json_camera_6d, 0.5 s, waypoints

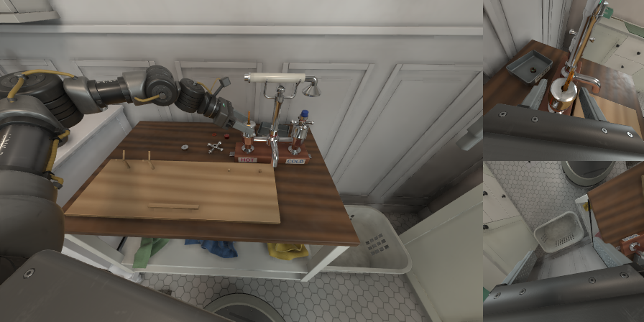R 462 -22 291, 0 71 70, -96 -19 20, 110. L 23 -125 586, 84 31 44, 13 69 -72, 62. Base. Head 16 44. Camera 458, 0 -72 -70
{"right": {"position": [0.462, -0.022, 0.291], "rotation": [-0.275, 0.672, -0.687, -0.961, -0.194, 0.195], "gripper": 0.110}, "left": {"position": [0.023, -0.125, 0.586], "rotation": [0.525, -0.658, -0.540, 0.125, 0.687, -0.716], "gripper": 0.062}, "base": [0.000, 0.000, 0.000], "head": [0.279, 0.771]}

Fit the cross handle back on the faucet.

{"right": {"position": [0.462, -0.022, 0.291], "rotation": [-0.275, 0.673, -0.687, -0.961, -0.194, 0.195], "gripper": 0.110}, "left": {"position": [0.019, -0.176, 0.538], "rotation": [0.524, -0.660, -0.538, 0.130, 0.686, -0.716], "gripper": 0.062}, "base": [0.000, 0.000, 0.000], "head": [0.278, 0.771]}
